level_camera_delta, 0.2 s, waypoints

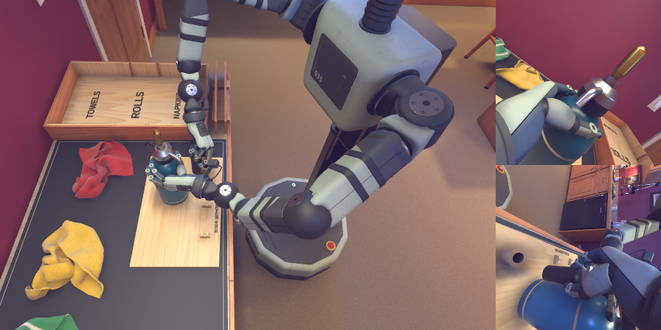R -108 767 524, -35 86 -37, 72 -1 -69, 25, tips 12 19 104, 21 57 106, 6 56 105, -8 34 50. L -189 710 478, -52 3 85, 85 -3 52, 65, tips 16 0 106, 19 -72 106, 6 -84 106, -8 -88 103. Base. Camera 1701, 5 83 55, 100 -6 0

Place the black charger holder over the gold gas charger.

R502443501500500500485t502520494i498489497m500491497r500501499 L501508500500500499485t492485501i500501500m499511500r499507502 B500500500
